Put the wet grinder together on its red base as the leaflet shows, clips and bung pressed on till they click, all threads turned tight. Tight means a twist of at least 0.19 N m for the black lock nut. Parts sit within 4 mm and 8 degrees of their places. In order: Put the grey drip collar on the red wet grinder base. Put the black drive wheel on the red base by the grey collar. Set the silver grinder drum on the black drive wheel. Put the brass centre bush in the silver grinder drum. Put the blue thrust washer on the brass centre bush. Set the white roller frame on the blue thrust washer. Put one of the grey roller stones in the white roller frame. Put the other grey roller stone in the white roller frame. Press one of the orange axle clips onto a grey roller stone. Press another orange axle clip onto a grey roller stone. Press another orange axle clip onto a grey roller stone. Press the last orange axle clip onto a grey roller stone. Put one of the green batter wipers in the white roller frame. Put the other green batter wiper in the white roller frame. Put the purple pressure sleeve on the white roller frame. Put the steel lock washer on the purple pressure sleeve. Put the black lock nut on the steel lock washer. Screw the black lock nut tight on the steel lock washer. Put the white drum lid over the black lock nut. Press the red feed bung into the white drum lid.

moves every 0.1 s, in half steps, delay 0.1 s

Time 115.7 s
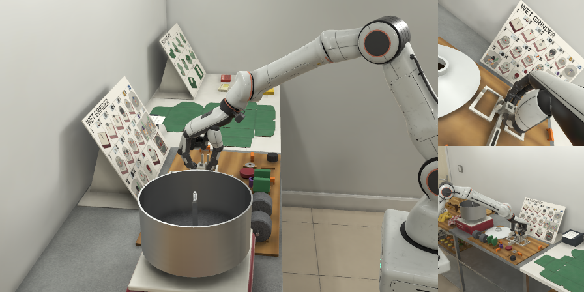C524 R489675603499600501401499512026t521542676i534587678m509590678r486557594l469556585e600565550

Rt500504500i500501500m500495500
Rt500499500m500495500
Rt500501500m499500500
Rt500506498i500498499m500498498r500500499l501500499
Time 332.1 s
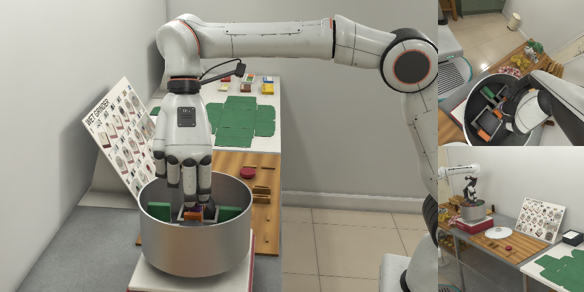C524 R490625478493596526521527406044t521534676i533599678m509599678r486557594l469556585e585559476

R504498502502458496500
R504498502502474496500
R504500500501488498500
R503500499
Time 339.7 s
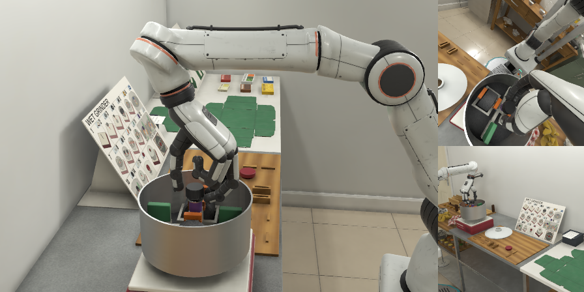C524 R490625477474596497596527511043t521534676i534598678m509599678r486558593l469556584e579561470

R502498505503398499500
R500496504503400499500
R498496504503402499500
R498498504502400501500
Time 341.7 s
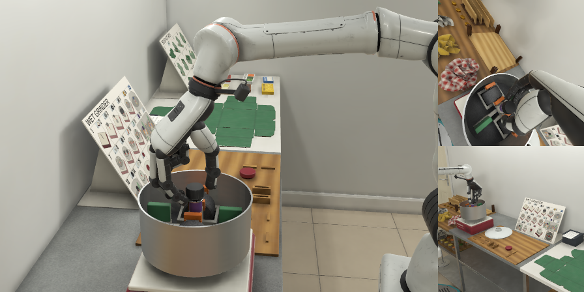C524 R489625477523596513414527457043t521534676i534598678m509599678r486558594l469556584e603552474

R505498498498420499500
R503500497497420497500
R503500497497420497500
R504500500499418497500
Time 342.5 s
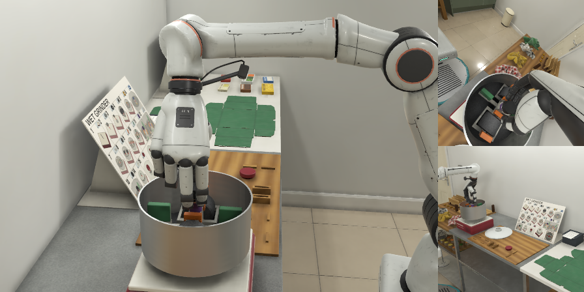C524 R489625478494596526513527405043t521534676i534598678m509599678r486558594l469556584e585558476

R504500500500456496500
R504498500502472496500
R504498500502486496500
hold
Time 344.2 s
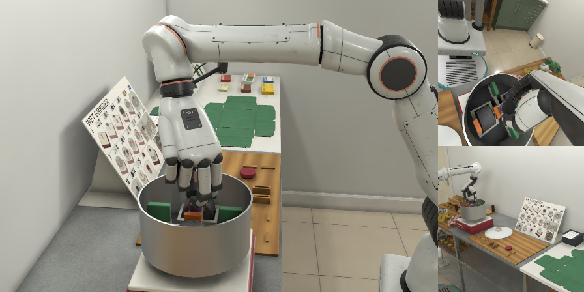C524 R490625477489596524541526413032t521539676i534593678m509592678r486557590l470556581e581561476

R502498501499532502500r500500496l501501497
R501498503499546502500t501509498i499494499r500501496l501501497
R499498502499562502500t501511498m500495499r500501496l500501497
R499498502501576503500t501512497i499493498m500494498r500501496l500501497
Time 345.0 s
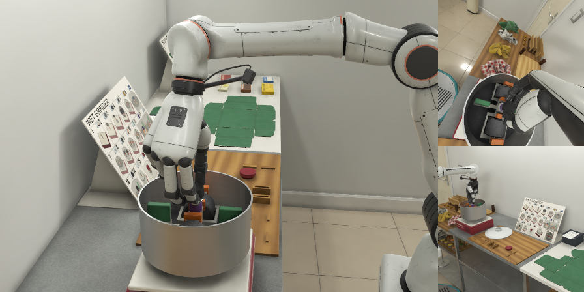C524 R489625477515596523450527418031t521540676i533592678m509591678r486559580l469559573e594555476

R500498504500580504500
R502498505500580504500
R502498505503578503500
R503498503504574502500
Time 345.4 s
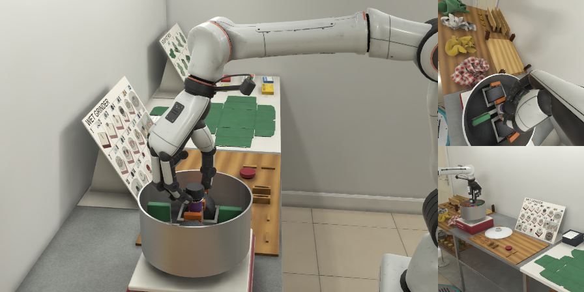C524 R489625478525596510412527461030t521540676i533592678m509591678r486561580l469559572e603552474

R503498503504574502500
R503498503501574503500
R505498504501576503500
R505498504502576501500
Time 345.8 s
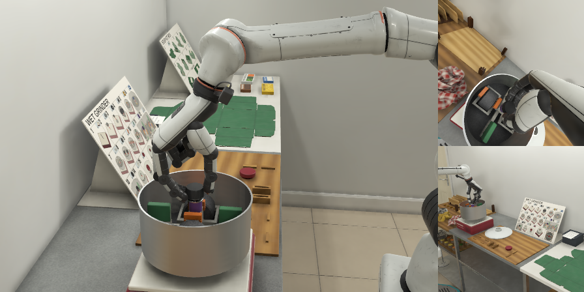C524 R489625478526597495405526516030t521540676i533592678m509591678r486561580l469559572e609551472

R505498504503578499500
R505498504503582499500
R505498503503584499500
R505498503503592499500
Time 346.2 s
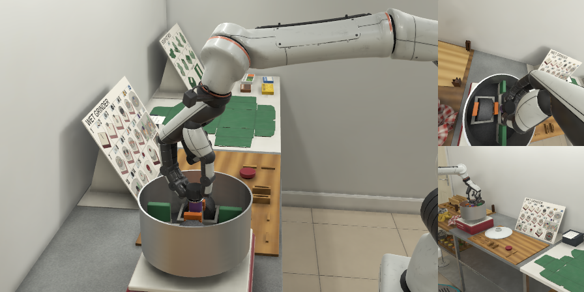C524 R490625478517597481432526569030t521540676i533592678m509592678r486561580l469559572e608551471

R505498503501598498500
R506498501501600498500
R506498501502602496500
R507498499500600496500
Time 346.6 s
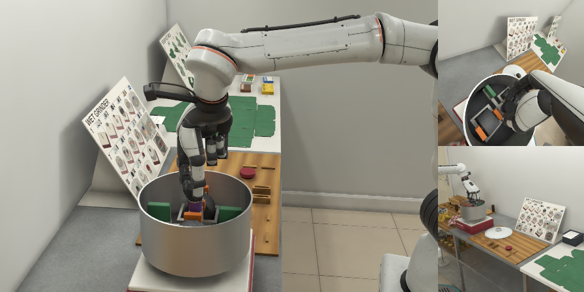C524 R490625478499597475497525597031t521540676i533592678m509592678r486561580l469559572e600553469

R505498498499602497500
R505498498499600497500
R505498498499602497500
R506500496496602498500
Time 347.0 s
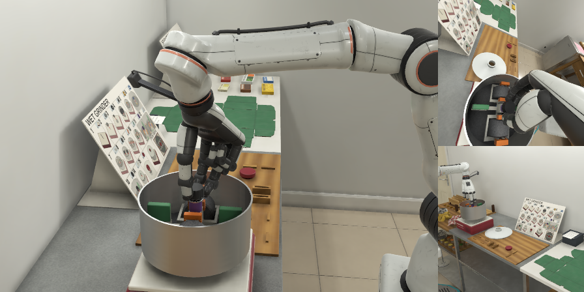C524 R490625478482597483566525571031t521540676i533592678m509592678r486561580l469559572e587558468

R504500495496602498500
R503498497496600498500
R502498496497600501500
R502500496497598501500
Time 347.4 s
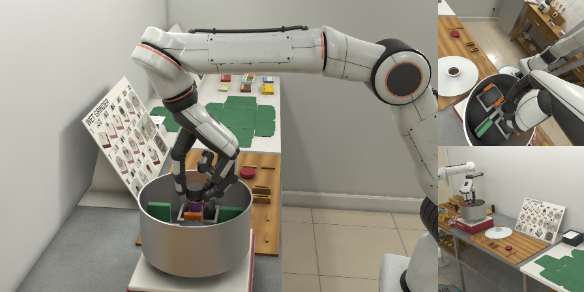C524 R490625477474597500596526504031t521541676i534593678m509592678r486561580l469559572e578562470

R502498496497588501500
R501498498497574501500
R501498498497558501500
R502498501497542503500
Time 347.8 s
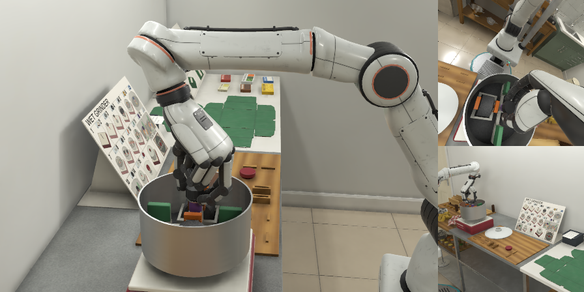C524 R490626477479597515584526451030t521540676i534592678m509592678r486561580l469559572e576564473

R502498501497526503500
R502498501498514504500
hold
R504498502499500502500t502509498i499494499m500496499
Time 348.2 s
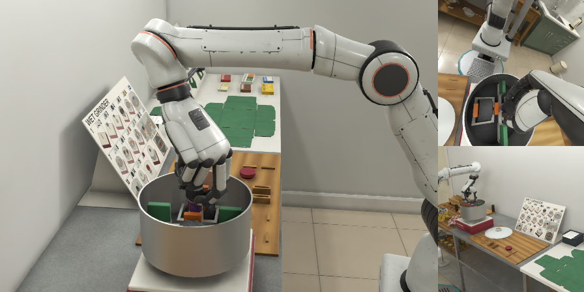C524 R490626477480597517576526441030t521540676i534592678m509592678r486561580l469559572e577563474

hold
Rt501508498i499495499
Rt500503499i500498499m500498499
Rt500501500i500501500m500501500
Rt500499500i500502500
Rt500499500i500502500m500502500
Rt500498500i500502500m500503500
Rt500496500i500504500m500505500
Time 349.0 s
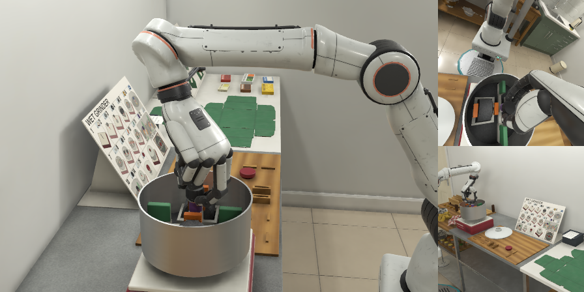C524 R490626477480597516576526441035t521538677i534595678m509594678r486561580l469559572e577563474

Ri500503500
Rr500500504l501497504
Rm500501500r500498505l501496505
R502498501500498500500t501500500r500497510l501498507
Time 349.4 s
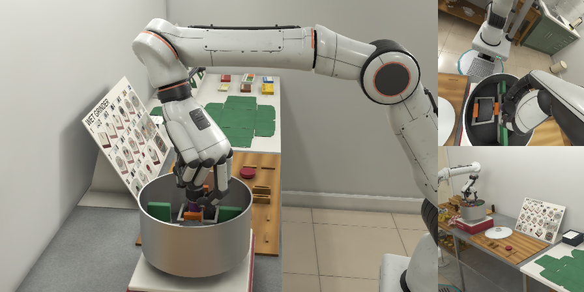C524 R490626477479597516576526441042t520534676i534598678m509598678r486560582l469557575e577563474

R502498501500492500500l500499505
R504498502500482500500r500500505
R505498503500464500500i500501500r500500503l500500502
R505498503500450500500r500500503l501500502
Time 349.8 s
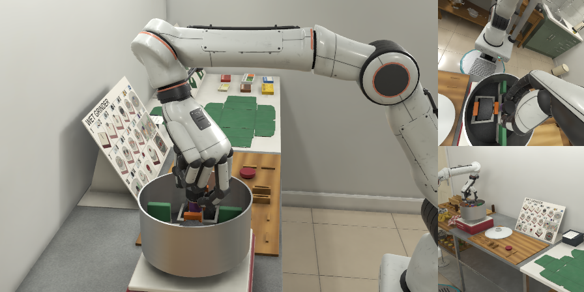C524 R490626477478597514582526449043t521534676i534598678m509598678r486558591l469556581e577563474

R503498503500432500500l501500503
R502500505501418498500
R502500505503406499500
R503498503503402499500l500500501
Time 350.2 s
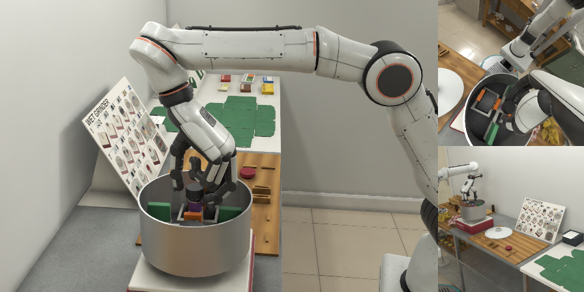C524 R490626478474596500596526499043t521534676i534599678m509598678r486558593l470555584e578562471

R502496505503398499500
R499498506503400499500
R500498504503400499500
R498498504502398501500
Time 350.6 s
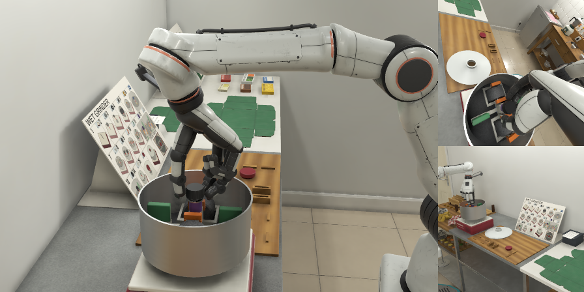C524 R490626477482597482569526567043t521534676i534599678m509598678r486558593l469555585e587558468

R498496504502400501500
R497496501502400501500
R497496501501400503500
R497498501501398503500
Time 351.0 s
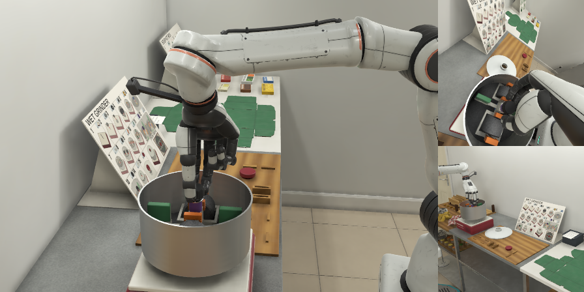C524 R489626477501597474503526597043t521534676i534599678m509599678r486558593l469555585e598553469

R498496499501400503500
R498496499500400504500
R498498499498406504500
R499498497498412504500
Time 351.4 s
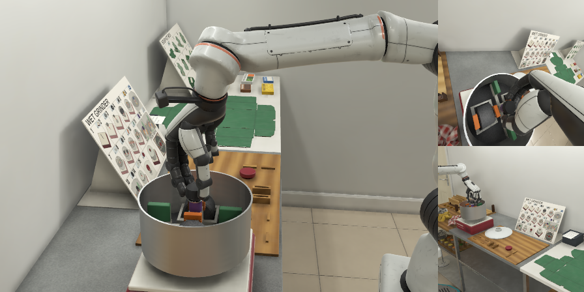C524 R490626477520596482435527571043t521534676i534599678m509599678r486558593l469555585e607551471

R499498497498418504500
R501496498498422504500
R502496496498424504500
R502498496498426504500
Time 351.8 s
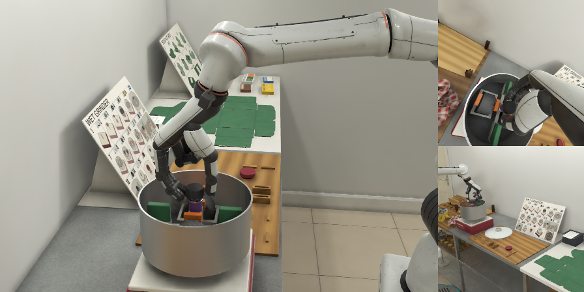C524 R490626477527596496406527519043t521534676i534599678m509599678r486558593l469555585e608551472

R503498499497428501500
R503498499497428501500
R503498499497426501500
R503498497497424501500
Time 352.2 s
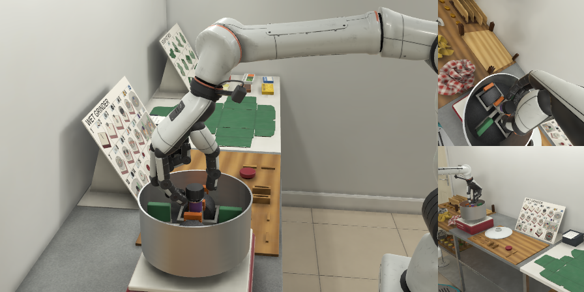C524 R490625478524596511410527465043t521534676i534599678m509599678r486558593l470555585e604552473

R503498497498422499500
R503500497498420499500
R505500498499418497500
R504500500499418497500
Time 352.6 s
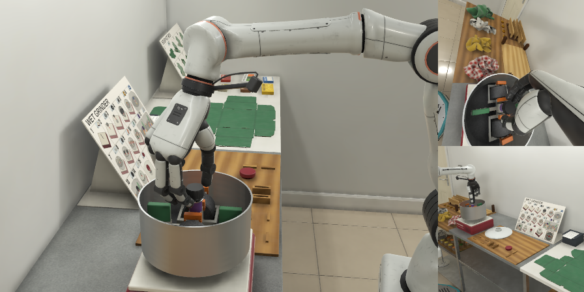C524 R490625477513596523446527420043t521534676i534599678m509599678r486558593l470555585e596554475

R504498500497416497500
R506500501499416497500
R506500501500420496500
R506500501500430496500
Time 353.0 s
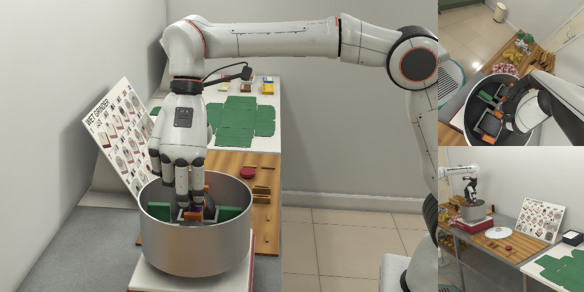C524 R490625478497596527505527404043t521534676i534599678m509599678r486558593l470555585e586558476

R504500500500444496500
R504498502502464496500
R502500501502478496500
hold
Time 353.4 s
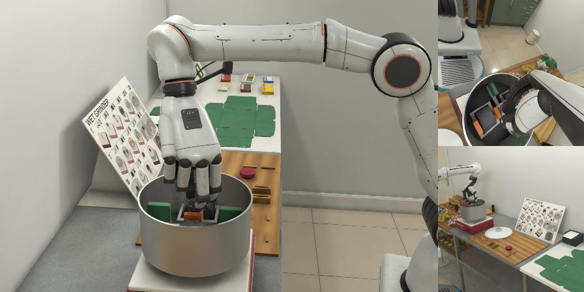C524 R490625478488596524540527412043t521534676i534599678m509599678r486558593l470555585e581560476

R503498499501498498500
R504498502
hold
hold
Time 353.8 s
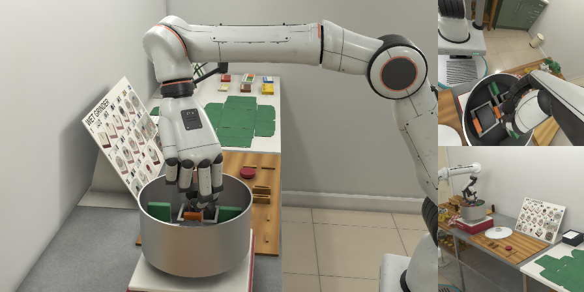C524 R490626478488596524543527414043t521534676i534599678m509599678r486558593l470555585e581561476

hold
Rt500505500i500496500m500495500
hold
Ri500496500m500495500
Rt500504500i500495500m500501500
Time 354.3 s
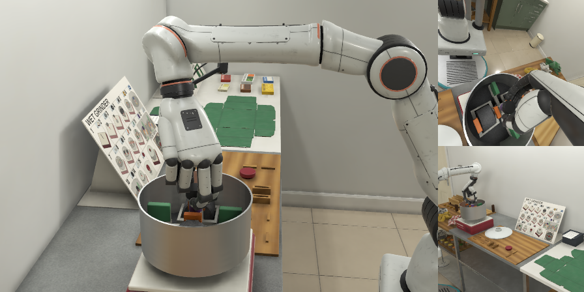C524 R490626477489596524542527413035t521539677i534595678m509595678r486558593l470555585e581561476

Rt500499500i499500500m500499500
Rt500508498i499497499m500495498r500500499l501500498
Rt501514496i499494498m500491497r500500496l501501496
Rt501512497m500493497
R503496499500506500500t501513497i499493499m500492498r500500496l501501496
R503496499500516500500r500500496l501501497
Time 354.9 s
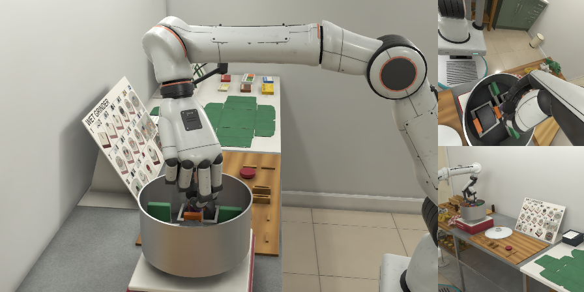C524 R490626477489596524542527413032t521541676i534594678m509594678r486558590l470556581e581561476

R502496501499532502500t501514497r500500496l501501497
R500498500499548502500i499494498r499501496l500501497
R500498500499564502500t502516496i499492498m500491497r499501496l500500497
R499498502501578503500t502519495r500501496l500501497
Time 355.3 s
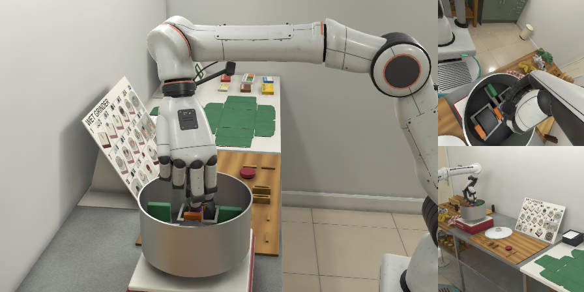C524 R490626477497596526516526405032t521540676i534593678m509593678r486558585l470558576e585559476

R499496502501584503500t502521494i499491497m499490496r500501496l500501497
R499496502500586504500
R498496504500588504500t503521494r499502498l500501498
R500496504500584504500m500491497
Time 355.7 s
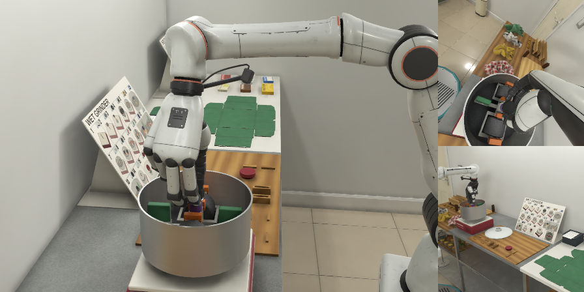C524 R489626477513596524456527415030t521541676i534593677m508592677r486559580l469559573e594555476

R501496503500584504500
R501496503502580505500
R501496503503578503500
R501496503501576503500
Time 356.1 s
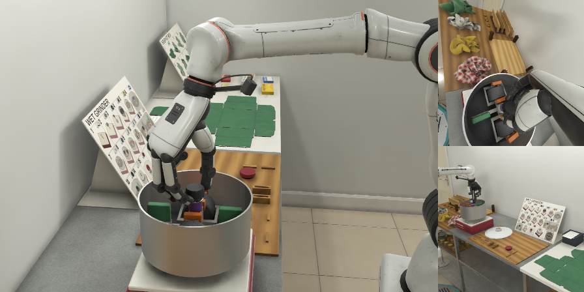C524 R490626478524596512414527457030t521541676i534593677m508592677r485560580l469560572e604552473

R501496503501576503500
R503496503504576502500
R503498503504576502500
R503498503502578501500
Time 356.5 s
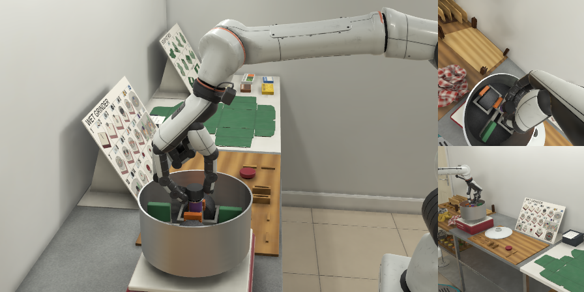C524 R490626478526596497404526512030t521541676i534593677m508592677r485560580l469560572e609551472

R503496503502580501500
R503496503503584499500
R505496504503588499500
R505496504501594498500
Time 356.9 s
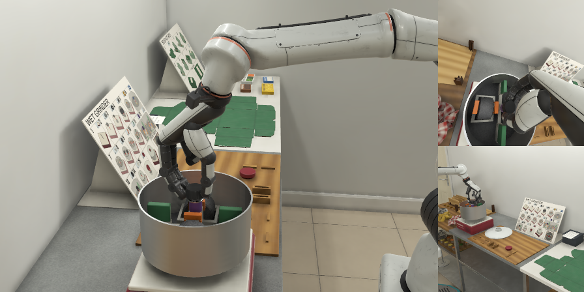C524 R490626478519597482429526566030t521542676i534593677m508593678r485560580l469560572e608551470

R505496503501602498500
R505496503501602498500
R506496501502600496500
R506496501500592496500
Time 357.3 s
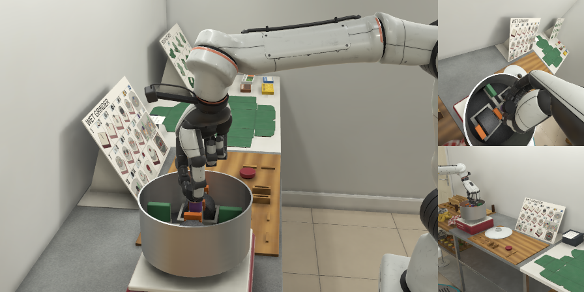C524 R490626477500597474495526596030t520542676i535593677m508593678r485560580l469560572e599553469

R506498501499580497500
R506498501499566497500t508519495i497490498r500501499
R504498502499550497500t511519495
R502498501497542497500
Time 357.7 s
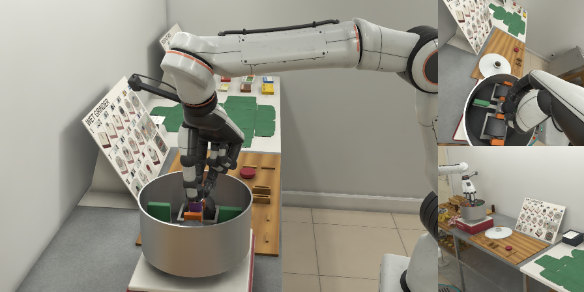C524 R490626477487597479546525585029t515542675i534592677m509592677r486561579l469560572e590556468

R504498502496540498500
R504498500498538499500
R504498500498538499500t512520494m500490496
R504498500498538499500
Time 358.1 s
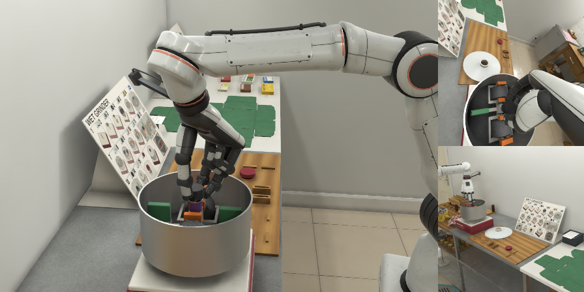C524 R490626477481597483569525568029t517542676i534592678m509593678r486561579l469560572e585558468

R504500500497538501500
R503500499497538501500
R504498500496538498500t514520495i497491497
R504500500496536498500t516521494
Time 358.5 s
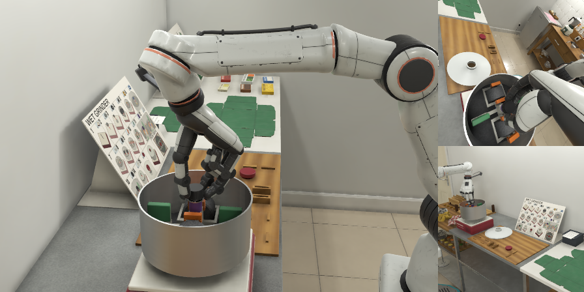C524 R490626478477597490584525547030t518541676i535592678m509593677r486561579l469560572e582560469

R505498498497530501500t510521494
R503498499497520501500
Rt507521494m499493498
hold
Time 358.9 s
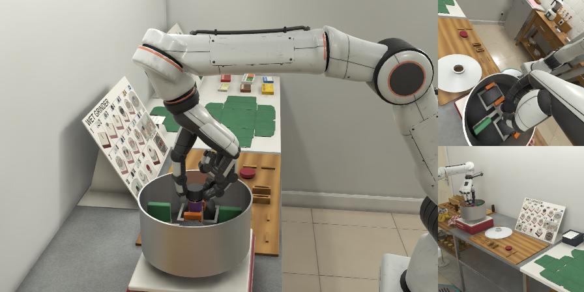C524 R490626477476597493592525531029t522541676i534593677m509591676r486561579l469560572e580561469

hold
R504498502499508502500
R504498502499516502500
R502498501499522502500
